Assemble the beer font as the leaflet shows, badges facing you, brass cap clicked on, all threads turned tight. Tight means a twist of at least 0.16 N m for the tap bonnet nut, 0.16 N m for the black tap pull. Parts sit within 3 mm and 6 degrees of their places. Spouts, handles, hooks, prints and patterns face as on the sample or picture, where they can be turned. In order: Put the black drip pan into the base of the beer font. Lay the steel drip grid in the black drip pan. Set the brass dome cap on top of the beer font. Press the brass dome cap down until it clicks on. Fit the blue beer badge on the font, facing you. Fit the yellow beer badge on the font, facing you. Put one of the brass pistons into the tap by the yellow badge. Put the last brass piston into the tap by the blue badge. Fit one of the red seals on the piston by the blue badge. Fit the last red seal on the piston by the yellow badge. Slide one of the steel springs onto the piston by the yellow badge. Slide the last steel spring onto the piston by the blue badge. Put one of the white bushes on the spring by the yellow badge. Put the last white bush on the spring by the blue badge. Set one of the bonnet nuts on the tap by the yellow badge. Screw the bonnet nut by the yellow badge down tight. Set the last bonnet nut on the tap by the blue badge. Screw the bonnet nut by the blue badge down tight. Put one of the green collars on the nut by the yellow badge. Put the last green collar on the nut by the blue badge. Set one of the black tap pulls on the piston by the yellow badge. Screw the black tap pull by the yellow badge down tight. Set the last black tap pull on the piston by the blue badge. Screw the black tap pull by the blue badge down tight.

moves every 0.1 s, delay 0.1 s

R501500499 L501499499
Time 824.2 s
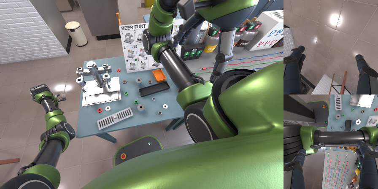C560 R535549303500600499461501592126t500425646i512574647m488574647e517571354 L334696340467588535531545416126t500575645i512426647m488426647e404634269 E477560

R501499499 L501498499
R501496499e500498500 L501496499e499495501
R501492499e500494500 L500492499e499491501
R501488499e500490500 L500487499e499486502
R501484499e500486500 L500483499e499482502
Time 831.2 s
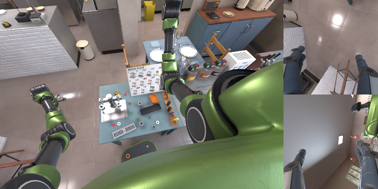C560 R542518383503422437500563422126t500425646i512574647m488574647e543625335 L334696339467588535531545416126t500575645i512426647m488426647e404634269 E477560

R515535567462503498500
R517540564463504498500
R518545559464503499500
R520550555464504499500
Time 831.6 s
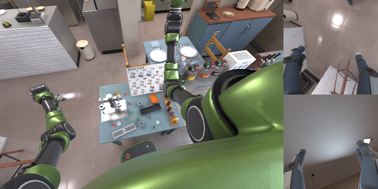C560 R546530405500404473497527404126t500425646i512574647m488574647e547633328 L334696339467588535531545416126t500575645i512426647m488426647e404634269 E477560

R520555550464503500500
R521559546465503500500
R522563540465503501500
R523566535466504501500
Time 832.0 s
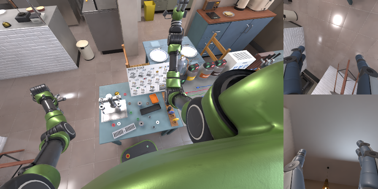C560 R554550424499401515493485401126t500425646i512574647m488574647e549640319 L334696339467588535531545416126t500575645i512426647m488426647e404634269 E477560

R524569528466504502500
R525571523466504502500
R525573515466503503500
R525574509467503503500
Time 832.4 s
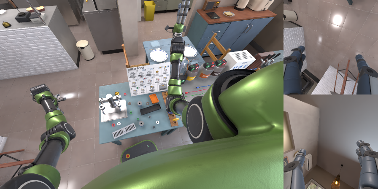C560 R562575435503416554490446416126t500425646i512574647m488574647e551646310 L334696339467588535531545416126t500575645i512426647m488426647e404634269 E477560

R524575501467504503500
R523575495467504503500
R522574486467504504500
R521573479467504505500
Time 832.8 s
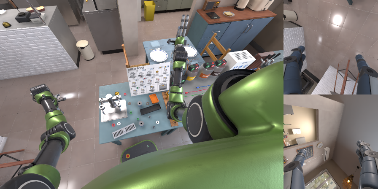C560 R570603436509444582489417445126t500425646i512574647m488574647e552651300 L334696340467588535531545416126t500575645i512426647m488426647e403634269 E477560

R520571470467504505500
R518568463467504505500
R515564455468504506500
R513559449468504506500
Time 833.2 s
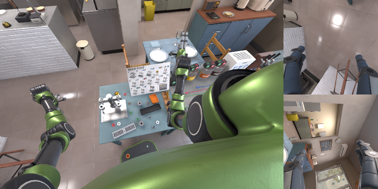C560 R577629426516481597494402482126t500425646i512574647m488574647e551654289 L334696340467588535531545416126t500575645i512426647m488426647e403634269 E477560

R510554442469504506500
R509548436469504506500
R505542431470504507500
R503535429472504507500
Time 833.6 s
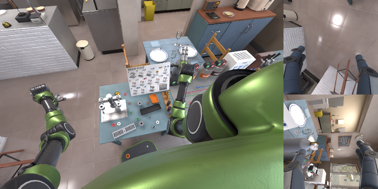C560 R581650403521523595502403523126t500425646i512574647m488574647e550657278 L334696340467588535531545416126t500575645i512426647m488426647e403634269 E477560

R500527433475504507500
R499519440479503506500
R498512454484503504500
R498507467489502503500
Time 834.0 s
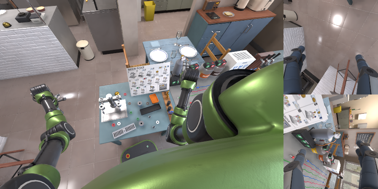C560 R580659383522547585510412546126t500425646i512574647m488574647e548658270 L334696340467588535531545416126t500575645i512426647m488426647e403634269 E477560

R499504482493501502500
R500501492
R501500498499500500500
hold
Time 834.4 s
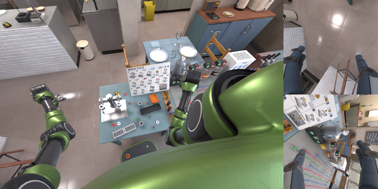C560 R580660376522554581513416553126t500425646i512574647m488574647e548658269 L334696340467588535531545416126t500575645i512426647m488426647e403634269 E477560

hold
R500499499
hold
hold
R501499498
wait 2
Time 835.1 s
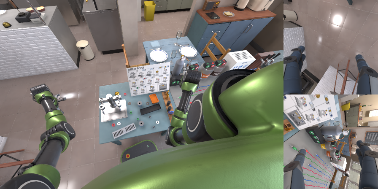C560 R580660376522554581513416553126t500425646i512574647m488574647e548658269 L334696340467588535531545416126t500575645i512426647m488426647e403634269 E477560

R500499499
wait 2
R501497499 L500497499
R501490499e500491501 L500490499e499490501
R501481499e500482501 L500481499e499481501
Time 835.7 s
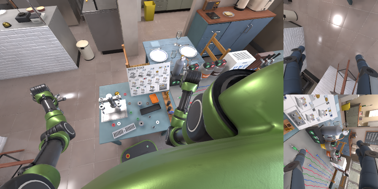C560 R580659376522554581513416553126t500425646i512574647m488574647e548659269 L334695340467588535531545416126t500575645i512426647m488426647e403634269 E477560

R501473499e500475502 L501472499e499474501
R501470499e501474503 L501469498e500473501
R501470499e501474503 L501470498e500473501
R500474499e500474501 L501474499e499473501
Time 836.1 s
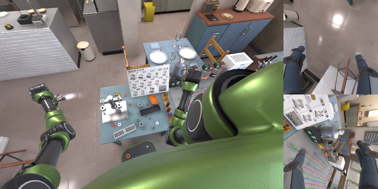C560 R580658376522554581513416553126t500425646i512574647m488574647e548658270 L334694340467588535531545416126t500575645i512426647m488426647e403634269 E477560

R500483499e499477497 L501482499e499475502
hold
hold
hold
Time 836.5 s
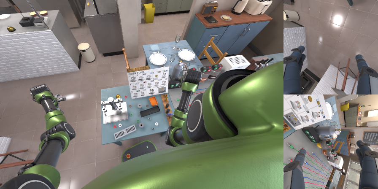C560 R580660376522554581513416553126t500425646i512574647m488574647e548658269 L334696340467588535531545416126t500575645i512426647m488426647e403634269 E477560

L500499500
hold
hold
B501500503
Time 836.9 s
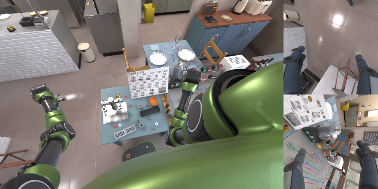C560 R580660376522554581513416553126t500425646i512574647m488574647e548658269 L334696340467588535531545416126t500575645i512426647m488426647e403634269 E477560

B503500513
B506500529
B510501546
B513501558
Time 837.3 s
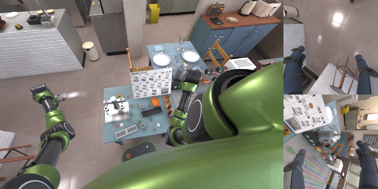C560 R579660377522554581513416553126t500425646i512574647m488574647e547658270 L334695340467588535531545416126t500575645i512426647m488426647e402633270 E477560

B515501567
L499500499 B515501571
B515502572
B514502568
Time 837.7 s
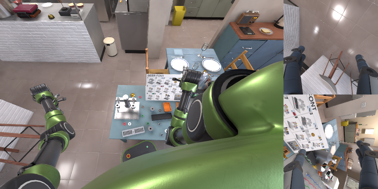C560 R580660376522554581513416553126t500425646i512574647m488574647e548658268 L334696340467588535531545416126t500575645i512426647m488426647e404634269 E477560

B513501560
B510500547
B507500532
B503501516
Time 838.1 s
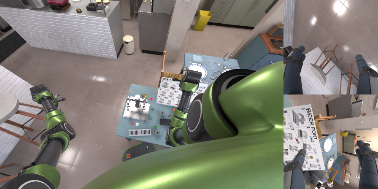C560 R580660376522554581513416553126t500425646i512574647m488574647e549658268 L335696340468588535531545416126t500575645i512426647m488426647e405634269 E477560

hold
hold
hold
hold
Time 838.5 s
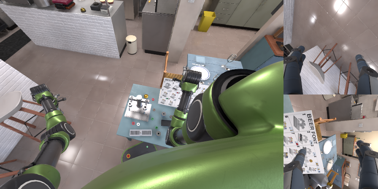C560 R580660376522554581513416553126t500425646i512574647m488574647e548658269 L334696340467588535531545416126t500575645i512426647m488426647e403634269 E477560

hold
R500505497499499500500t500502500i500498500m500498500
R500513493497499500500t500511500i500489500m500489500
R501526486494498501500t500512500i500488500m500488500
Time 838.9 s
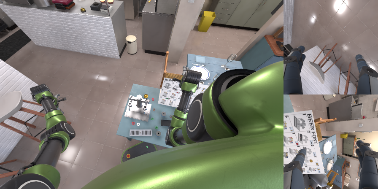C560 R580662375521555581512417554124t500429646i512570647m488570647e548658268 L334696340467588535531545416126t500575645i512426647m488426647e404634269 E477560

R501538479490498502500t500511499i500489499m500489499
R500547473488498503500t500510499i500490499m500490499
R499551470486498503500t500511500i500489500m500489500
R498552468486498503500t500512500i500488500m500488500
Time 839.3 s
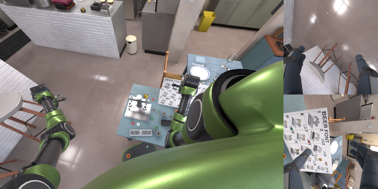C560 R579677367518566573513425565094t500443645i512555646m488555646e545658262 L334696340467588535531545416126t500575645i512426647m488426647e403634269 E477560

R499552466485498502500t500513500i500488500m500488500
R499551464486499502500t500504500i500497500m500497500
R499550463485499503500t500515499i500488500m500488500
R498549462486499503500t500504500i500497500m500497500
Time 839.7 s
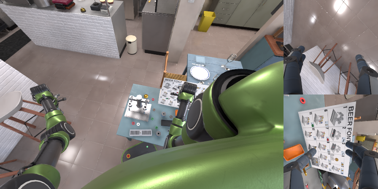C560 R578698353513580559514439578067t500458645i512542647m488542647e543658256 L334696340467588535531545416126t500575645i512426647m488426647e403634269 E477560

R498549461485499503500t500514498i500489499m500489499
R498549461485499503500t500496500i500502500m500502500
R498548461485499504500
R497547461485498504500t500493501
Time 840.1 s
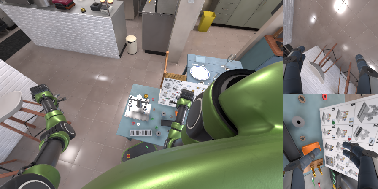C560 R577713342510588546515453587064t500459645i512541647m488541647e541657252 L334696340467588535531545416126t500575645i512426647m488426647e403634270 E477560

R497547459485498503500i500502500m500502500
R496547459486498503500
R496546459486499502500
R496545460485499502500
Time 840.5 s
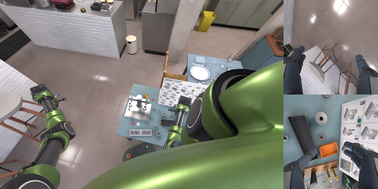C560 R575730327505595531515469594069t500456645i512542647m488542647e539657250 L334696340467588535531545416126t500575645i512426647m488426647e403634269 E477560

R496543461483498502500
R496535468483497502500
R497526476485497502500
R499516486487498502500
